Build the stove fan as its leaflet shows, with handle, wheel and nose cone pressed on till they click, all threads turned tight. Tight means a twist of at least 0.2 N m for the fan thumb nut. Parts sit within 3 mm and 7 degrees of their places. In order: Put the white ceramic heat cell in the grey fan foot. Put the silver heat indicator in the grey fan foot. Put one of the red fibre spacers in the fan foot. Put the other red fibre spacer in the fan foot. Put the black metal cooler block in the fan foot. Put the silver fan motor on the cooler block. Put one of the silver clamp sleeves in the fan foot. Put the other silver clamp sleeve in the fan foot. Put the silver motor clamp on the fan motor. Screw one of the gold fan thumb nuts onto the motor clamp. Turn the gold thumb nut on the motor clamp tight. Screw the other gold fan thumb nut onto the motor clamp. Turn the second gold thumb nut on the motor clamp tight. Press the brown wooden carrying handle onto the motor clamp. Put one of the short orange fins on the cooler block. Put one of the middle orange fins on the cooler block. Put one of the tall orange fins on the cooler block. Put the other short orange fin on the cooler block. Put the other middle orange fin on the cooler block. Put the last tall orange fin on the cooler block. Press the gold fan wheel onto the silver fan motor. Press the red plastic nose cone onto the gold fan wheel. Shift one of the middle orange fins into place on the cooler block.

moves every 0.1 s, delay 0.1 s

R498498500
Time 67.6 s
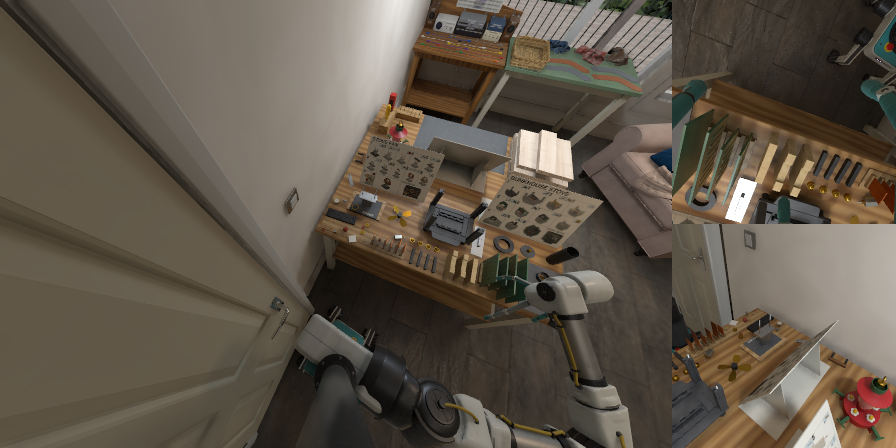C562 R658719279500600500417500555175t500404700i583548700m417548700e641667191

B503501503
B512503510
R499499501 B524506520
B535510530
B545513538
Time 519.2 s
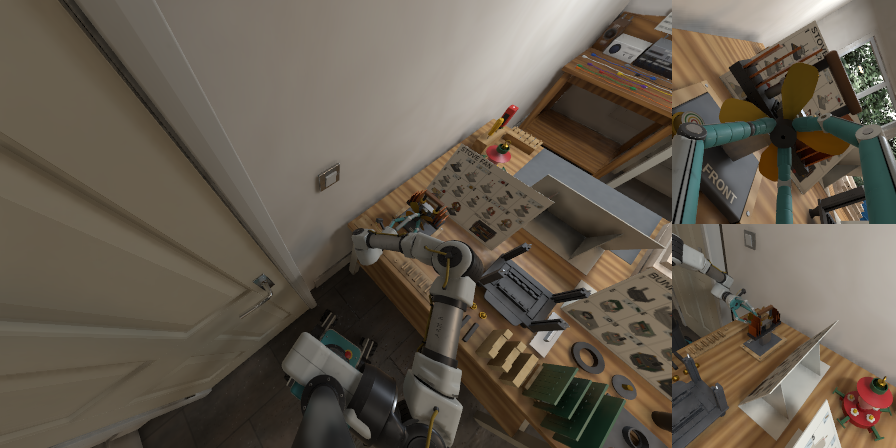C562 R592717370580509559555449434021t500484699i514509699m484510699e579641292

hold
hold
R500499500
R501499501
R501499502
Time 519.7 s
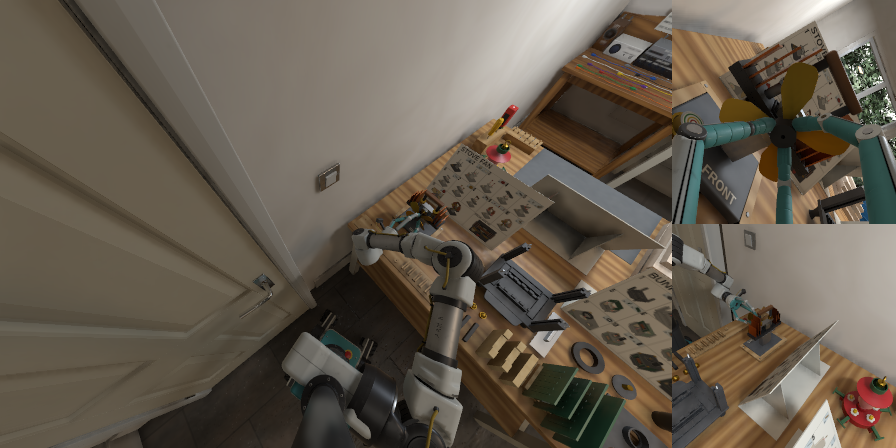C562 R592717370580509559555449434021t500484699i514508699m484509699e579641292

R502498502
R502498502
R502498502
hold
hold
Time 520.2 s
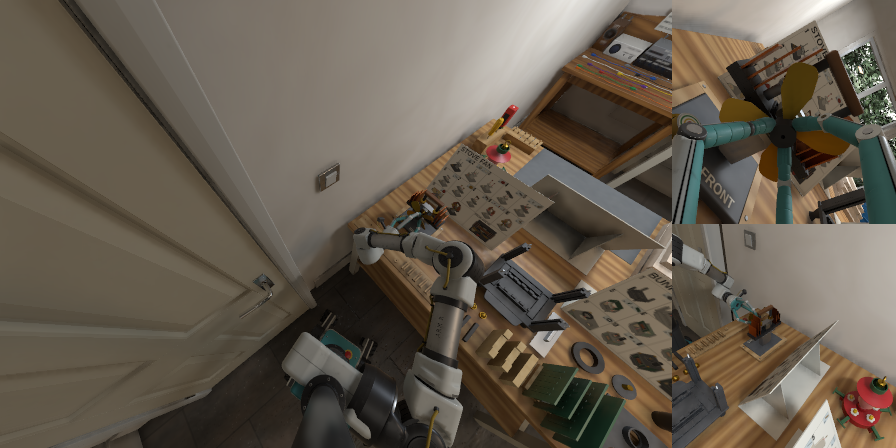C562 R593717371580509559555449434021t500484699i514508699m484509699e580641292

hold
hold
R502499502500499501500t499513496i481491493m522488491
R505498504499498501500t499514495i480490492m524488490
R507498505t499514495i479490492
R507498505t499514496
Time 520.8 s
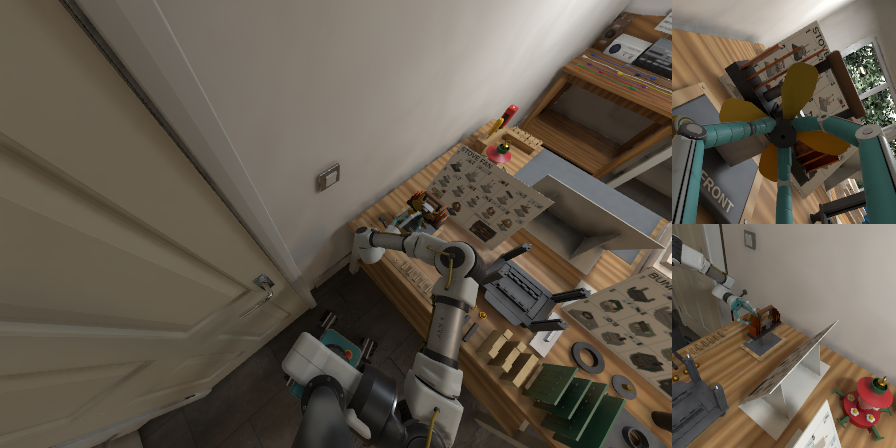C562 R595717372579510561557450435021t500484698i514508699m485510699e581640291

R506499504
R504499504
R503499503t499515495i477489491m525486489
R503499503t499518494i474487489m528485488
R503499503t499520493i471486487m531483486
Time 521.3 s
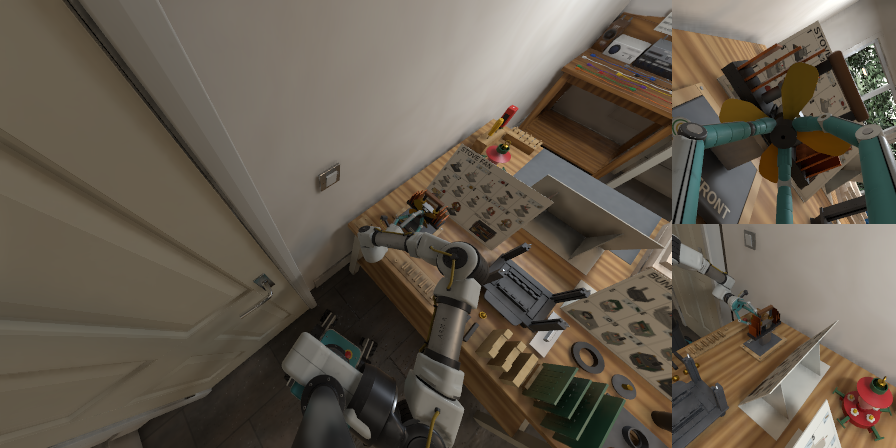C562 R596717373579511561557449435020t500484699i514508699m485510698e582640291

Rt499521492i470485486m532482485
Rt499521492m531483485
Rt499521493
R502499502
R501499501
R500499500
R498499499
R497499498
R496499497
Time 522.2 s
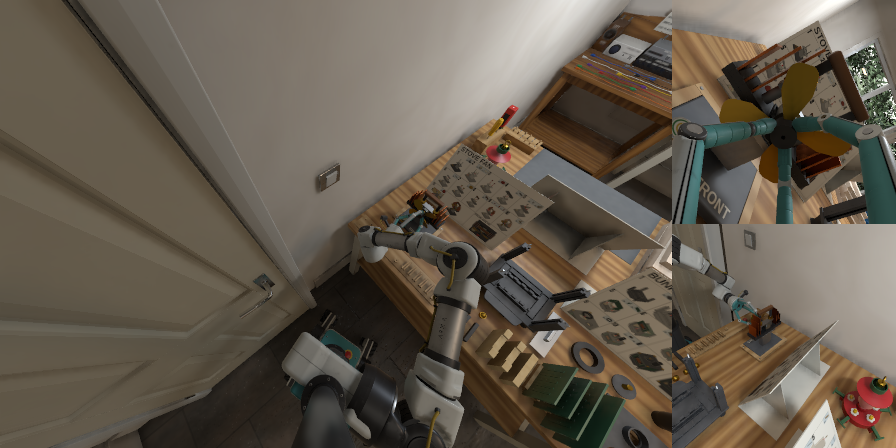C562 R596717373579511561557449435020t500485698i514508699m485510698e582640291

R496499497
Rt499517494i475488489m527485488
Rt499518493i473487488m529484487
Rt499521493i470486487m533482485
Rt499521493
Rt499521493
Rt499521492m532482485
R498499499t499521492
R499499500t499516495i478489491m524486490
Rt500505498i492496497m509495497
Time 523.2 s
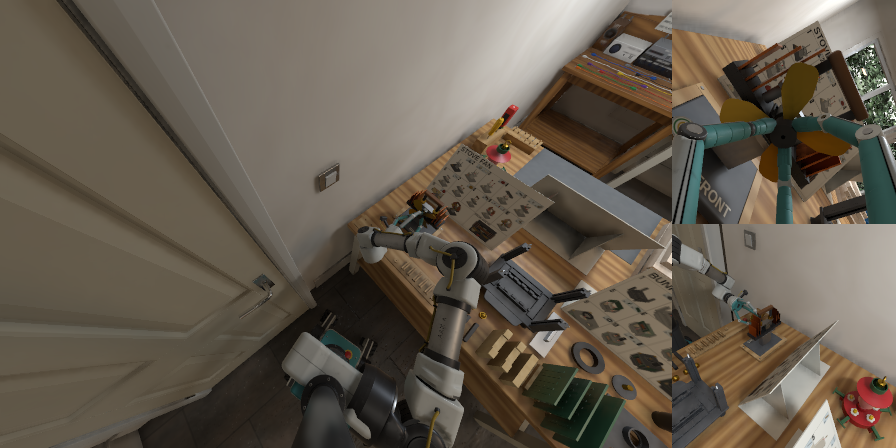C562 R595717372579510561557449435020t500484698i514508699m485510698e582640291

R499499500t500499500i501500500m499500500
Rt500499500i501501500m499501500
Rt500498500i501501500m499501500
Rt500498500i501501500m499501500
Rt500495500i505503500m496502500
Rt500495500m495503500
Rt500495501m495502501
Rm496501501
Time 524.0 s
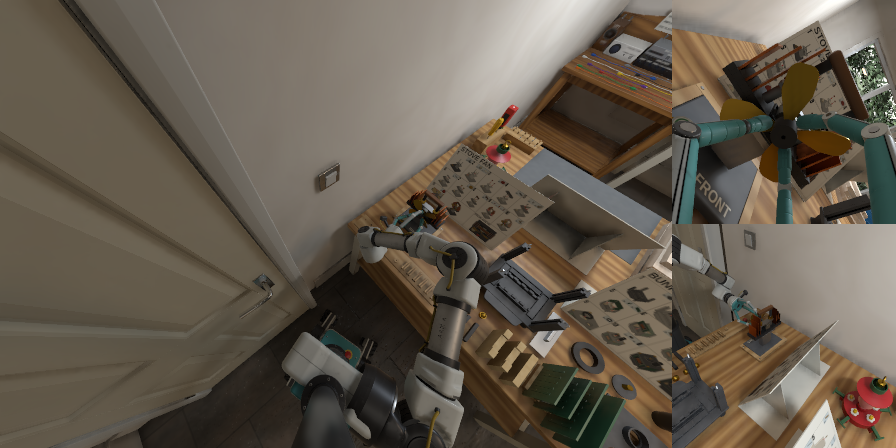C562 R595717372579511561557449435035t500477699i520512699m479513699e582640291

Rm498500501
R497498498i501500500
R494498496
R490497493
R487497491m502499500
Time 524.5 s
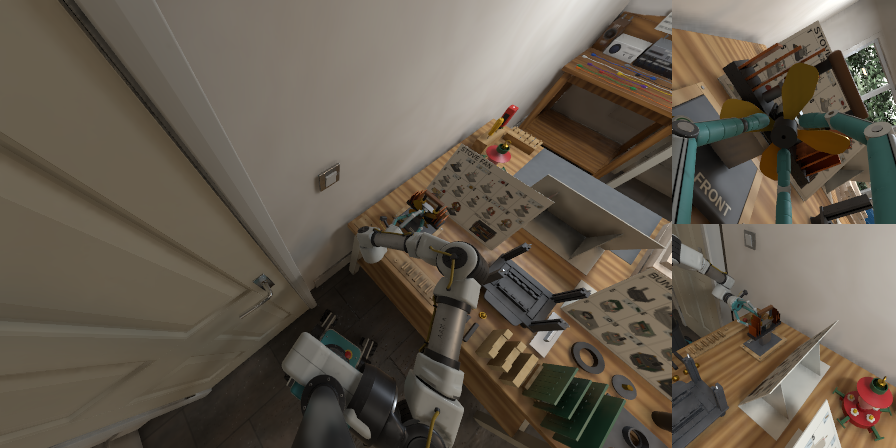C562 R595717372579511561557449435038t500475700i522513699m476513700e581639291

R486497489
R486497489
R490497492
hold
hold
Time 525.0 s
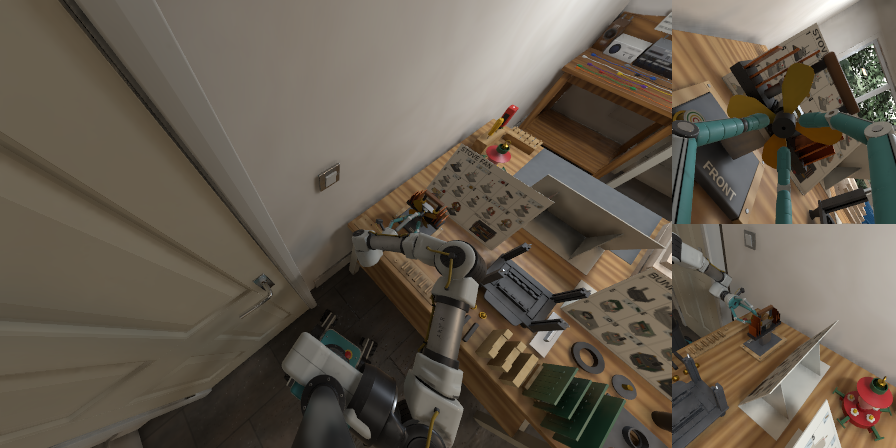C562 R590716368579511561557449435037t500475700i522513699m478512700e580639292

hold
R490498493499498504500
R483498487497496509500
R479497483494493517500
R480498483492491524500
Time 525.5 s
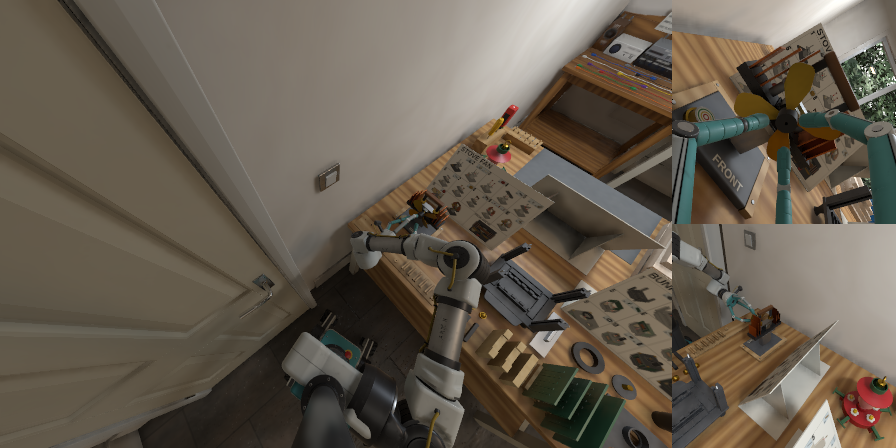C562 R586717365575519563564453439037t500475700i522513699m478512700e583635289

R482499484490490529500
R483500486489489531500
R485500489488489532500
R486501490487490532500
R488502492486490533500
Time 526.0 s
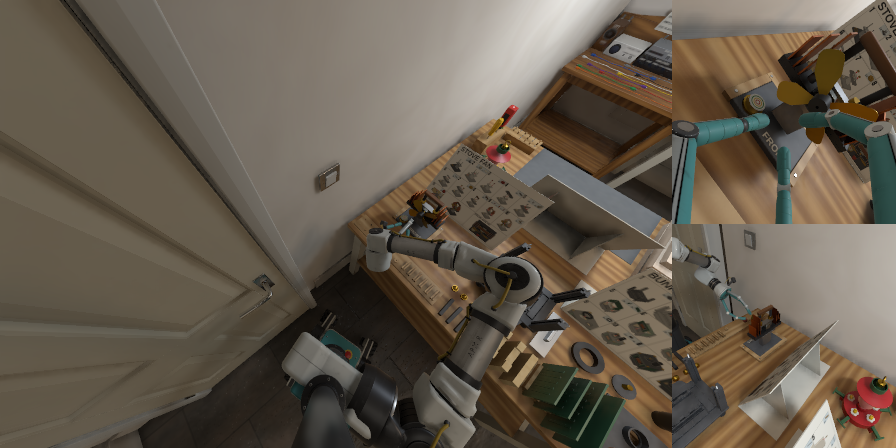C562 R577720359546560566588480456037t500475700i522513699m478512700e604627273

R488504493485491533500
R489505495485492533500
R490506496485492532500e537518463
R490507498484492532500
R491508499483493532500
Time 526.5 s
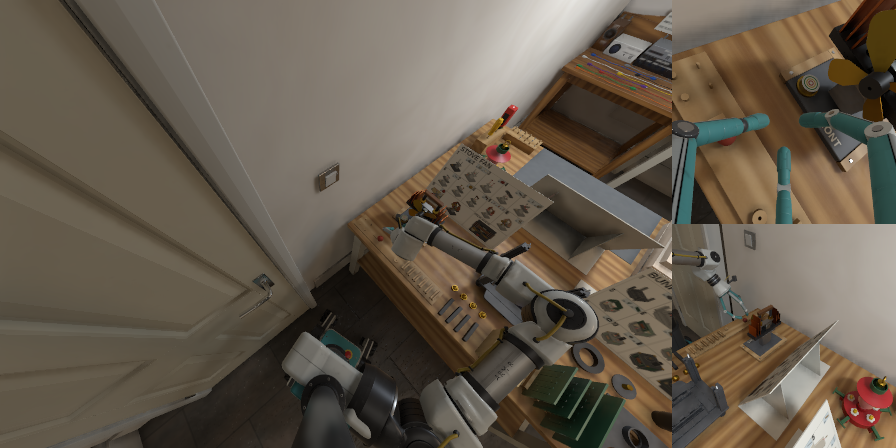C562 R571725357510584554594510466037t500475700i522513699m478512700e620632257

R491512500482493531500
R491514502481494531500
R490518503481494530500
R488520503481494529500
R487522503485495523500
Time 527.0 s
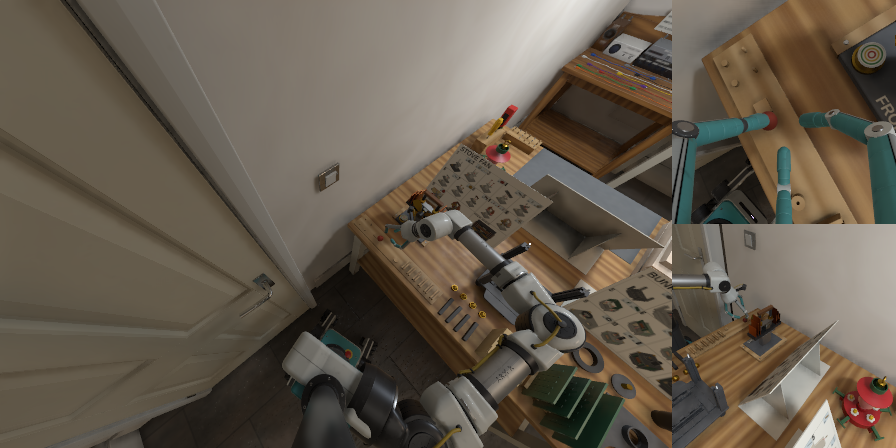C562 R563733356465590526584543466037t500475700i522513699m478512700e624652256

R487520503490496515500
R489514502495498508500
hold
hold
hold
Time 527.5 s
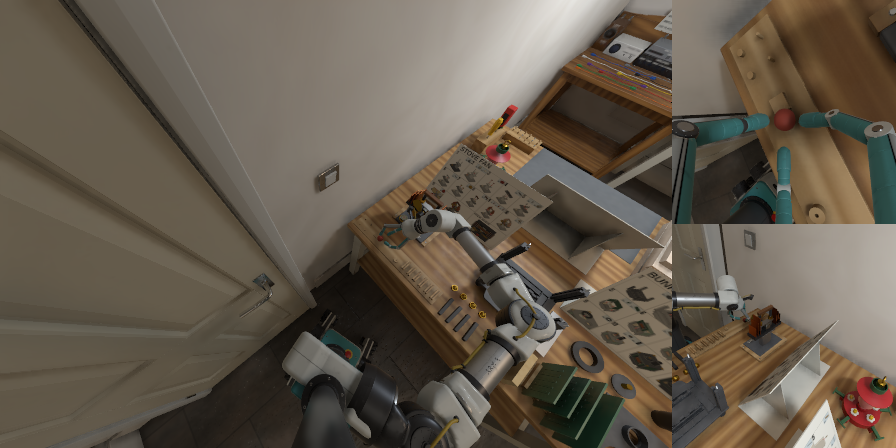C562 R560737356455587519580549465037t500475700i522513699m478512700e622661259

hold
R496506501500502499500t500501500i499499500m501500500
R493512503500503499500t500505499i495497499m506497499
R491516503500503499500t500501500i499499500m501500500
R491514503
R492512503
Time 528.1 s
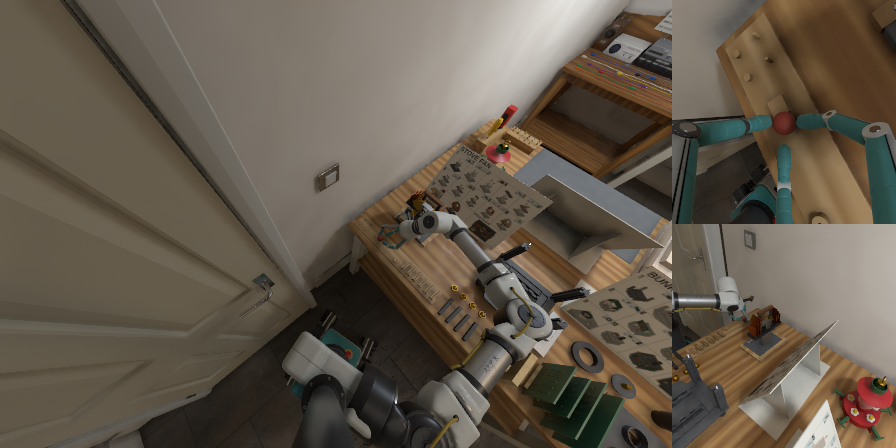C562 R558741357456587521579548463031t500478699i519511699m481511699e621663260

R493510502500501500500
R495507501
hold
hold
Rt500503500i498499500m502499500
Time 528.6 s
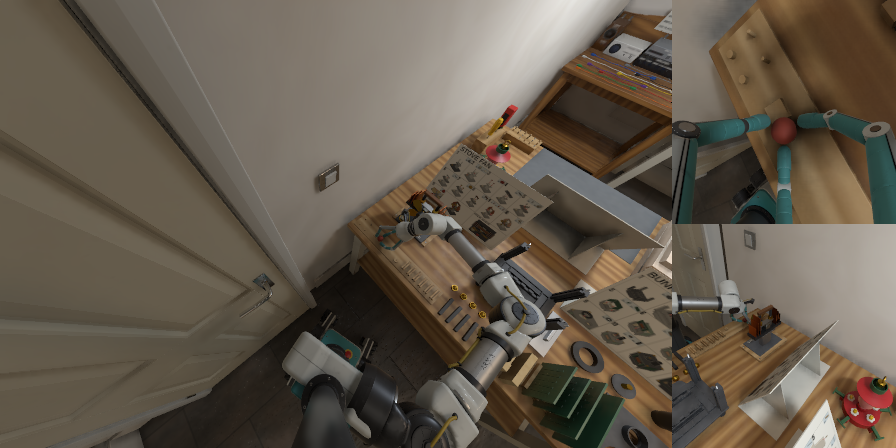C562 R557745358456587521579548462034t500477700i520511699m480512699e621664261

Rt500505500i496498500m504497500
Rt500505500
Rt500505500i496498500m504498500
Rt500501500i496498500m504498500
Rt500501500i499500500m501499500
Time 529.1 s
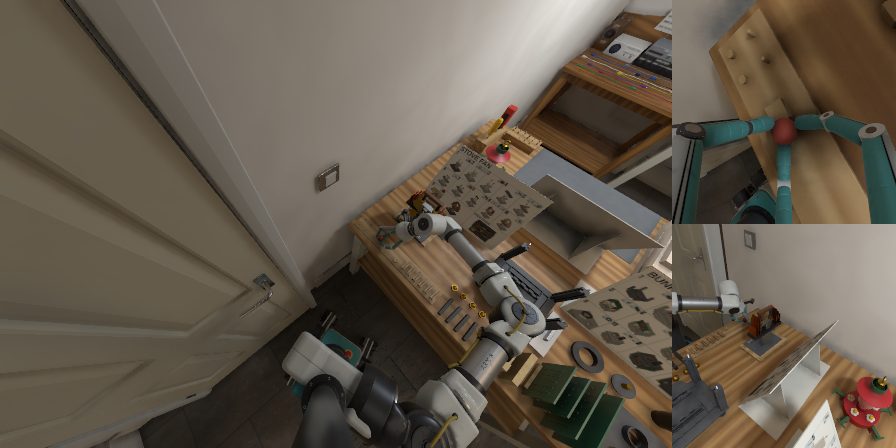C562 R557745358456587521579549462025t500481700i517510699m483510700e621664261

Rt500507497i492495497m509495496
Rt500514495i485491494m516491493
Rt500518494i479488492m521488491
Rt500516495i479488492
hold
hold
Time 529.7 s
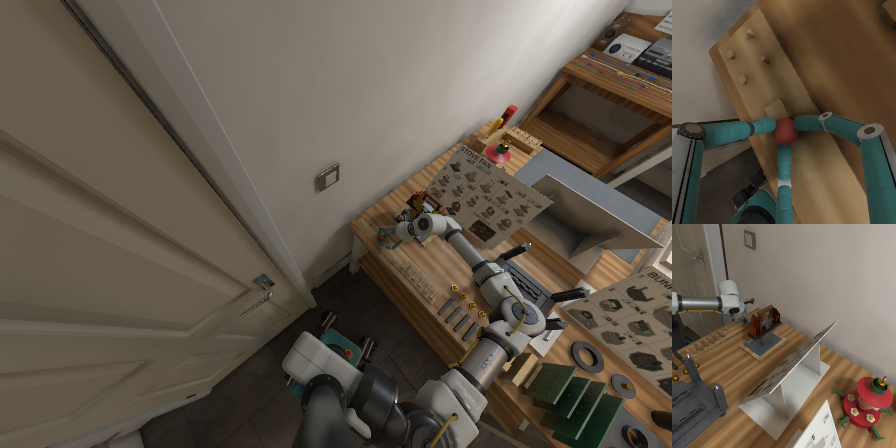C562 R557745358456587521579549462022t500484699i516509699m485509699e621664261

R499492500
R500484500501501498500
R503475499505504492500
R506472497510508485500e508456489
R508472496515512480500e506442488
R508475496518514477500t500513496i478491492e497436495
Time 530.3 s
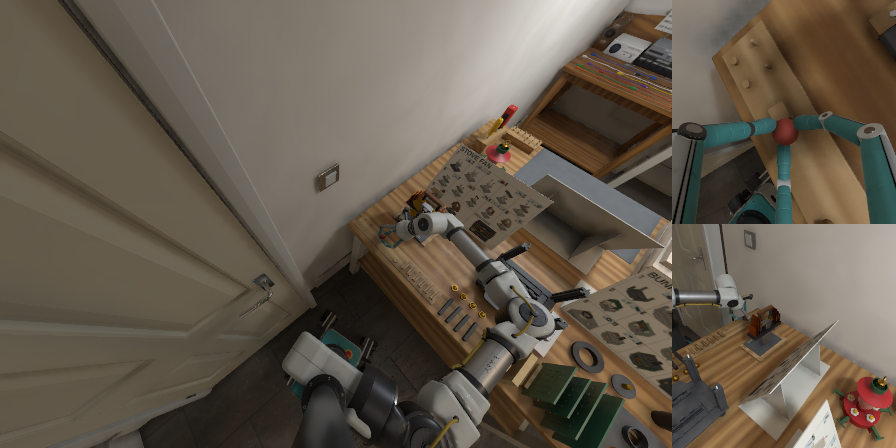C562 R559738358467590529581543461021t500486698i517508699m483507699e622652259

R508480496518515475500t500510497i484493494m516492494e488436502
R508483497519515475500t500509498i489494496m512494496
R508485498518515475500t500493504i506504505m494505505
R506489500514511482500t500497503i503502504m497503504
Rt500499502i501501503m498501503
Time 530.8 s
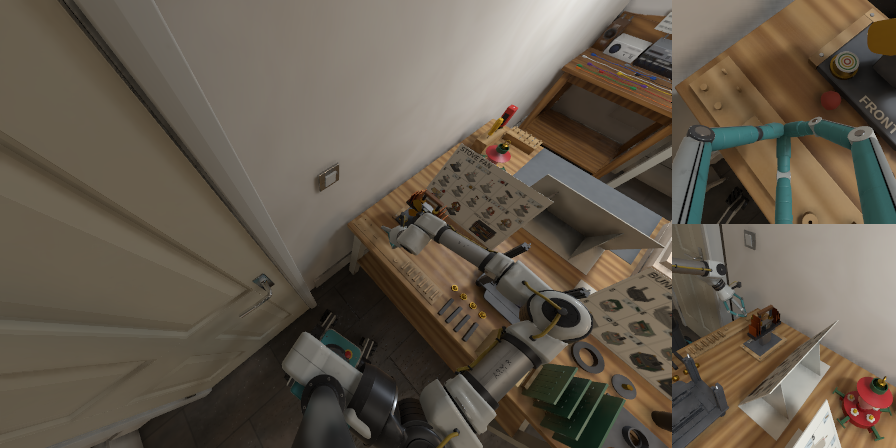C562 R565730358506584555584525453002t500492698i507503698m494504697e615629262

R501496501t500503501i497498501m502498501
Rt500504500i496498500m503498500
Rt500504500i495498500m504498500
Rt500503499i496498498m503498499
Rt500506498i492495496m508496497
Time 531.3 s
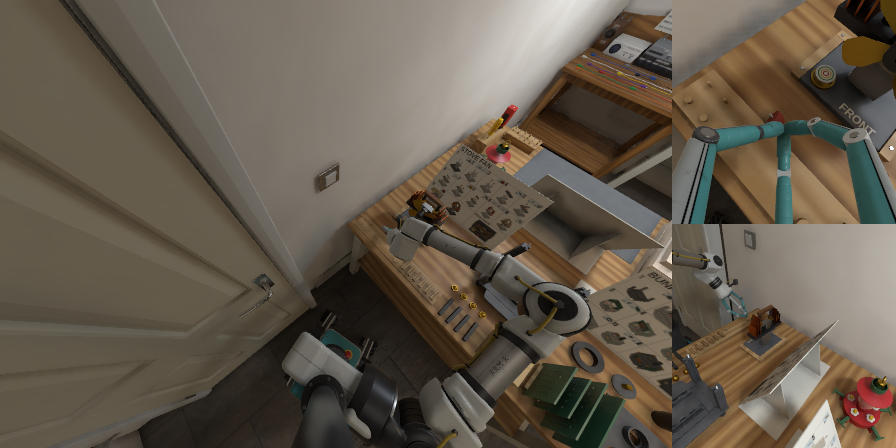C562 R567729359512580558584523451000t500494700i505503700m494503700e614628263

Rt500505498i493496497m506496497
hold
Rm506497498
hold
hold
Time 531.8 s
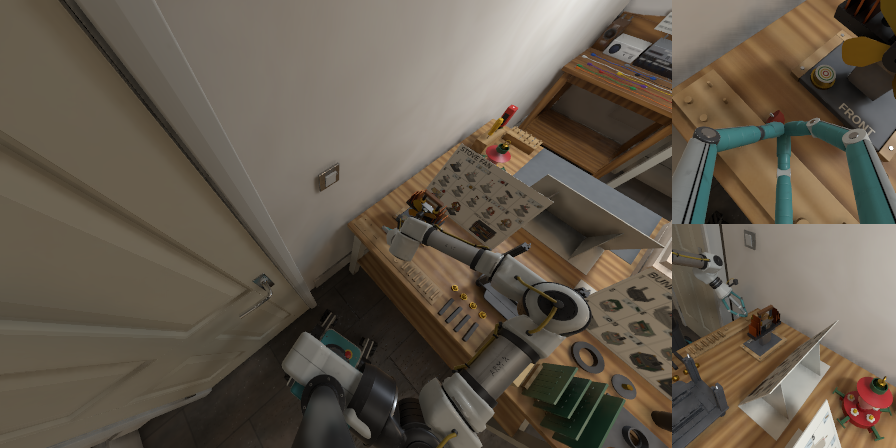C562 R567729359513580558584523450000t500494699i505503700m495503699e614628263

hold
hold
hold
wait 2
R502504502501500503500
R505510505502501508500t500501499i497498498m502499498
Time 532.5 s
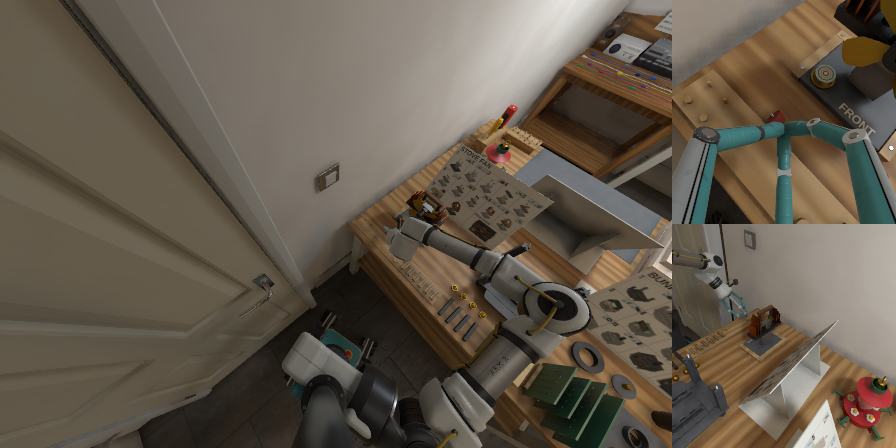C562 R567729359512581558584523451000t500494699i505503700m495503700e614628263

R509514506503502518500t500490500i508504499m492504499
R511515505503503529500t500480500i517510500m484510500
R512514504503503537500t500480501i518511501m482510501
R514512504502503542500m488507501
R516510504501503543500t500496500i505503500
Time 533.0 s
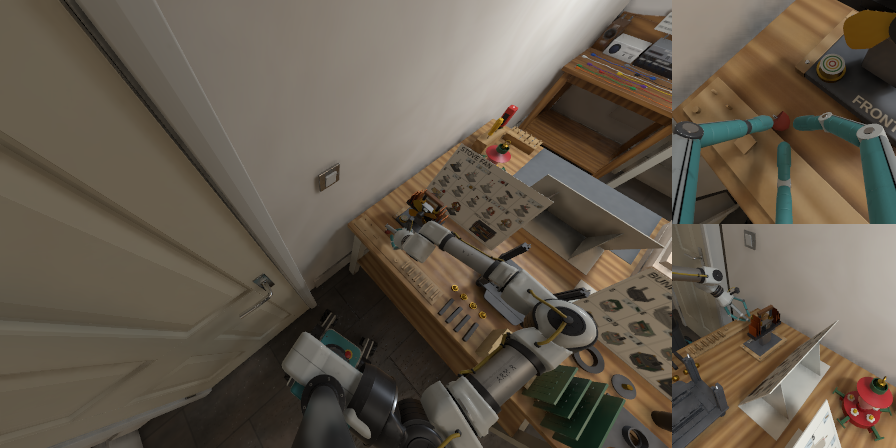C562 R569735361488579560570550449037t500474700i521513700m479512700e627644249

R518508505500503542500
R517507505499503537500
R512506505498501532500
R503506506498500524500
R495507507499500517500
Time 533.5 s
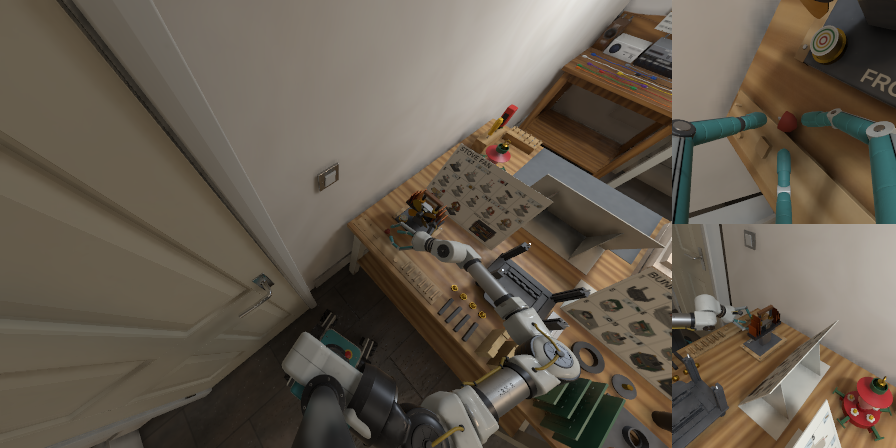C562 R571738363451564559534576445042t500472699i524514700m476514700e632675236

R493505506500500510500
hold
hold
hold
hold
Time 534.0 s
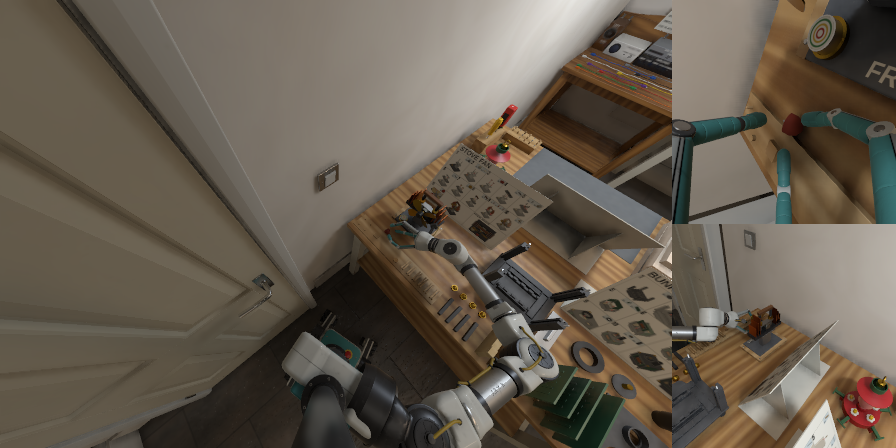C562 R570739365444558558524579444042t500472699i524514700m476514700e630681236

R494505503506497500500
R490511506512495499500
R488514508513495499500
R490510509510497500500
R491507508
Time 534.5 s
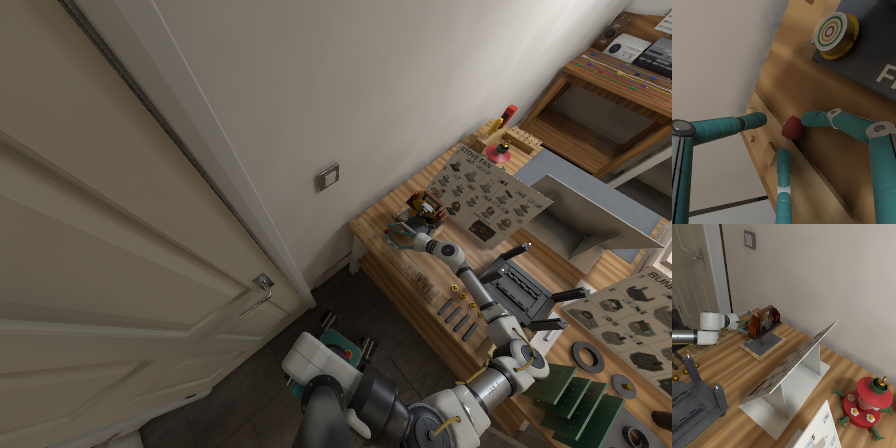C562 R567742367441552562527585454042t500472699i524514700m476514700e628690236

R491506507
R493504505
hold
hold
Rt500503500i497498500m503499500
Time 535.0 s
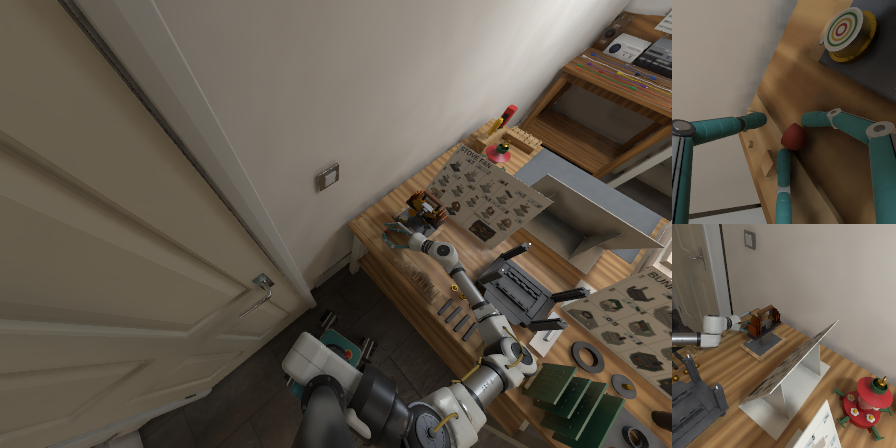C562 R565744369440550563527586457042t500472699i524514700m476513700e626692237

Rt500508500i493495500m508496500
Rt500501500i498498500m502500500
Rt500506499i493496498m507496498
Rt500508497i489494496m511494496
Rt500509498
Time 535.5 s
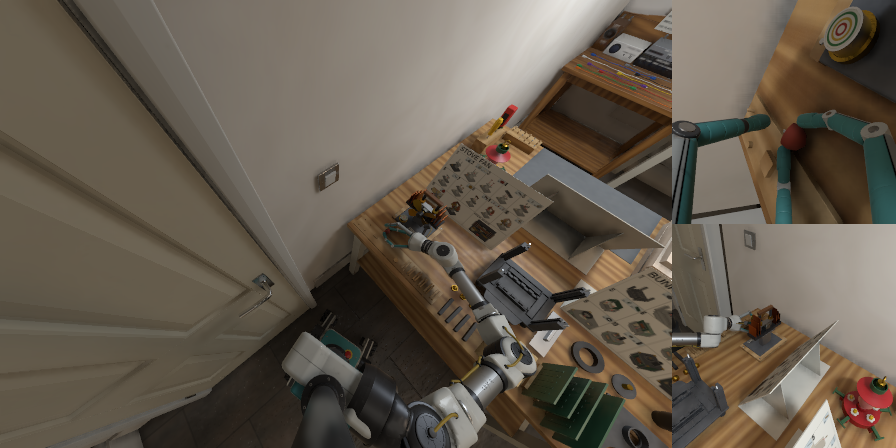C562 R565744369441550563527586457030t500479699i519510699m481510699e626692237

Ri490495497
hold
hold
hold
hold
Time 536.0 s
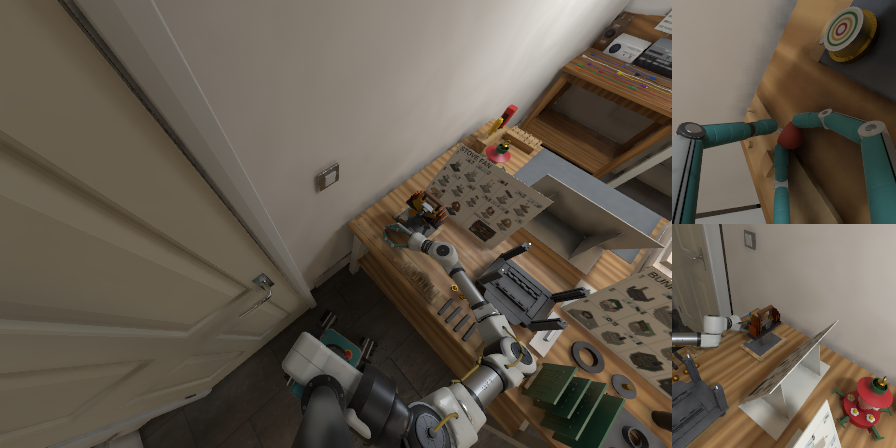C562 R565744369441550563527586457022t500486697i518506698m482507698e626692237

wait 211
R500494496
R501488492499500498500
R507484485494501491500
R512483480489502484500
R517484478483503477500
R519488478479504473500e505407525
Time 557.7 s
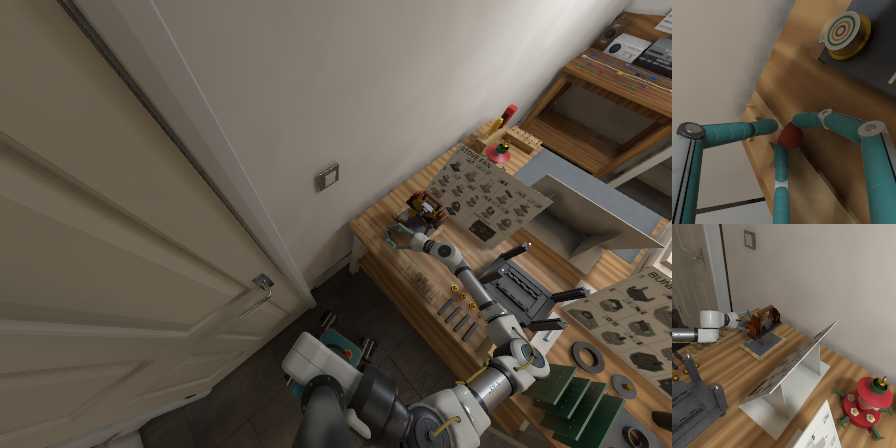C562 R568741364447560560535580451022t500486697i518506698m482507698e631676237

R520491480477504470500e493406534
R520493482476504469500e481417542
R519495483475504468500
R519496484475505468500
R518498485475505468500
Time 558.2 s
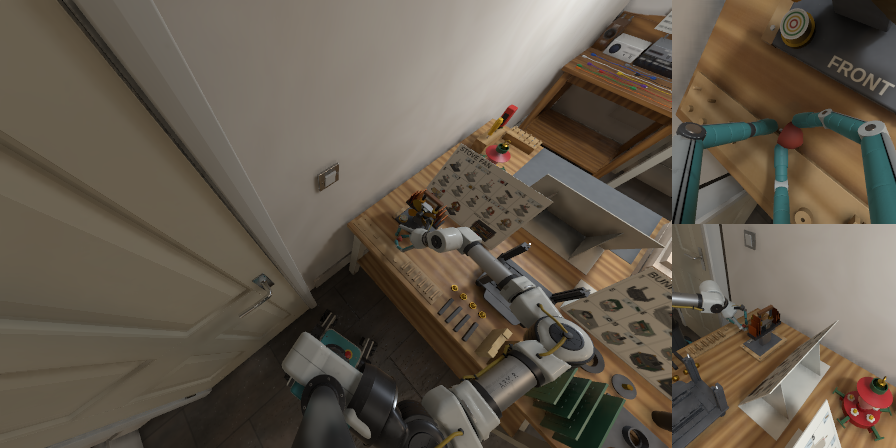C562 R578740355481591537557541429022t500486697i518506698m482507698e624642253

R518499484475504469500
R519503483475504470500
R519506482476504472500
R516510484480503478500e467507536
R511512488487502485500
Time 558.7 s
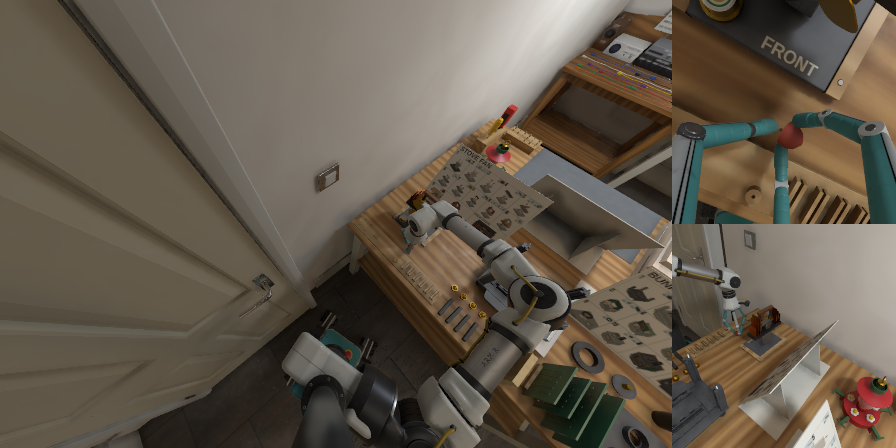C562 R590742345522597504559490420022t500486697i518506698m482507698e607632272

R506511492493501492500
R503506496497500496500
hold
hold
hold
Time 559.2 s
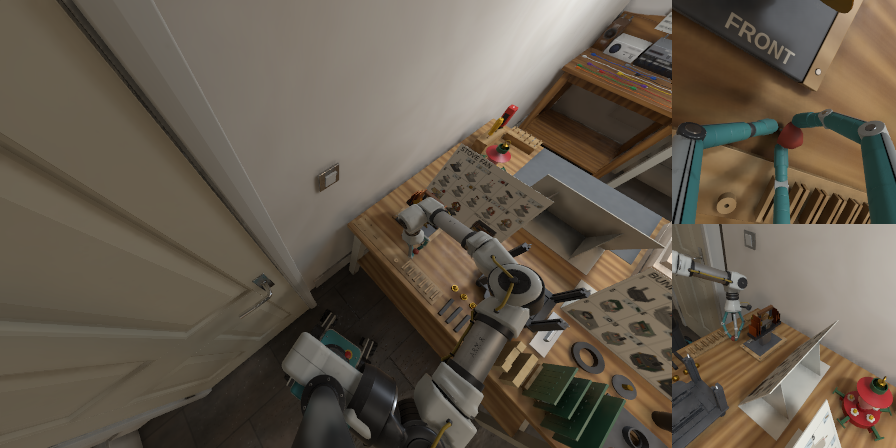C562 R593745342532595495556477421022t500486697i518506698m482507698e605635275

hold
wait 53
R498500499499500499500
R498502499
R498503500
R499503500499501499500
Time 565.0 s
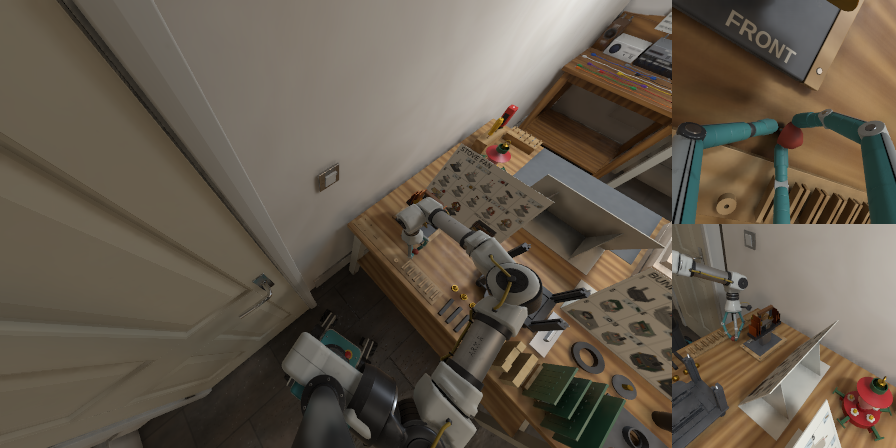C562 R593746342533594494556476421022t500486697i518506698m482507698e604636275

Rt500498501i493500499m506500499
R499501499499500499500t500493501i499504500m500503500
Rt500489502i504506501m496506501
Ri504506501m496506501
R498499500i504504501m497505501
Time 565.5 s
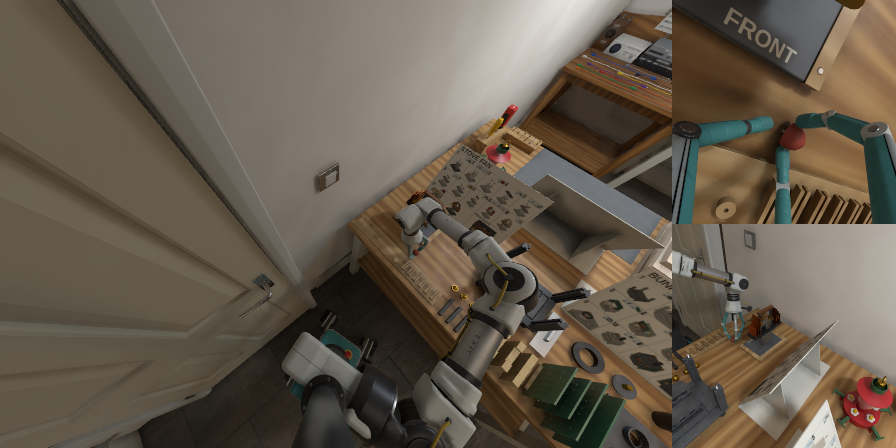C562 R593746342533594493556474421034t500478698i521512699m479512699e604636276

R498499500t500494501i502502500m499501500
R497495500i501500500
R496491500t500494502i500499500
R496487499503500503500t500496501
R499485497506501508500t500501500
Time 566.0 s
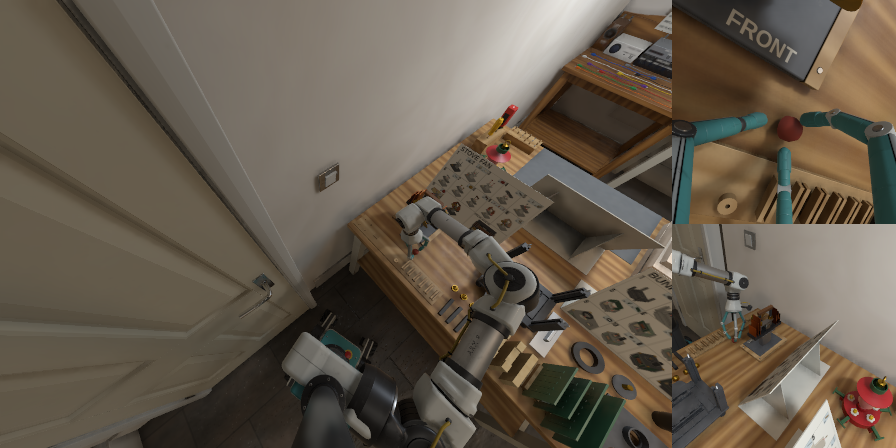C562 R593745342533594493556475421040t500472700i523513700m478513699e604635275

R504484493512501515500
R509484490517501522500
R511487488519500524500t500501500
R511490489519500524500
R510495489519500525500
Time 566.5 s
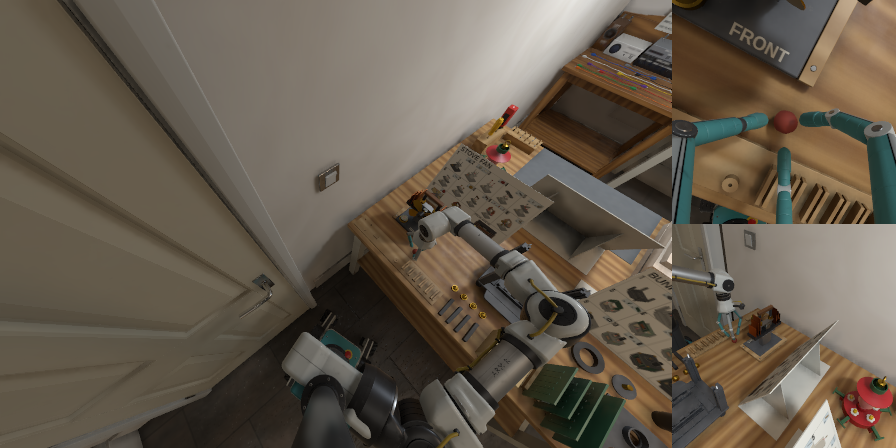C562 R594740340507599515558508419039t500474700i523513700m478513699e623636254

R510499489520501526500
R511500489520501525500
R510501490519501522500
R507500493513501515500e515529456
hold
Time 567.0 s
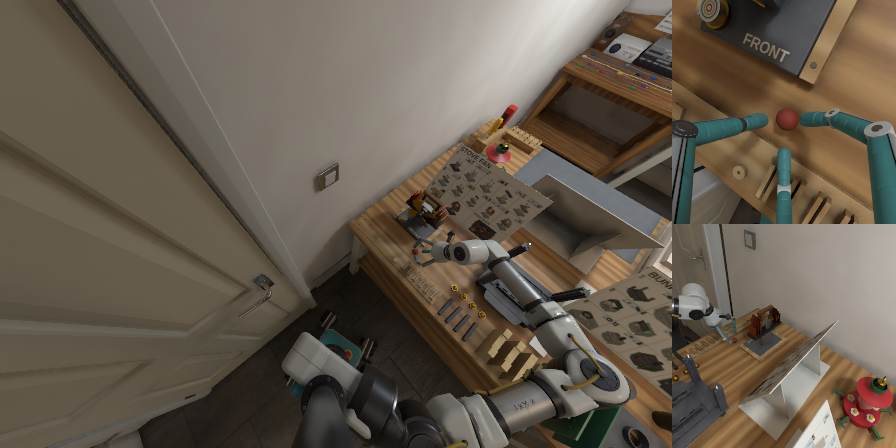C562 R596740338476589539548546425039t500474700i523513700m478513699e636651227

hold
R498499500501500501500
hold
hold
hold
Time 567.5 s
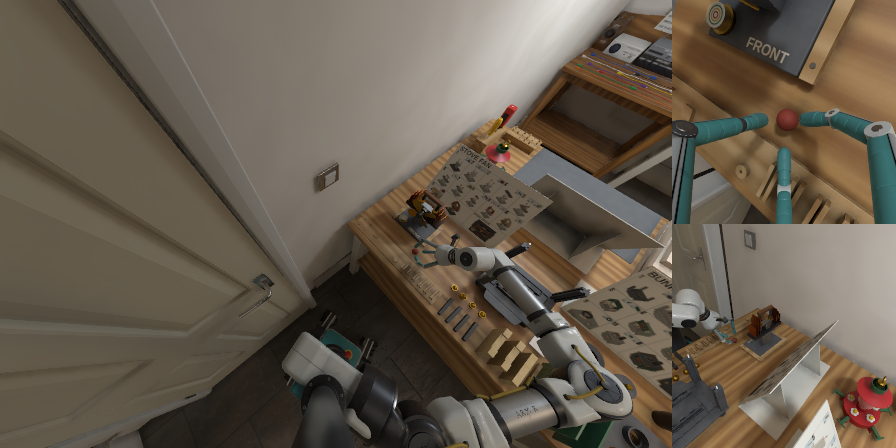C562 R596739338474587542547549427039t500474700i523513700m478513699e636652225

R500502503500489500500t500503499i497499499m502499499
R502505506500477500500t500507498i491495497m508495498
R503509509499466499500t500502499i497499499m502499499
R503510511499461500500t500506499i493496499m507496499
R501509509500467500500t500497502i504502502m496502502
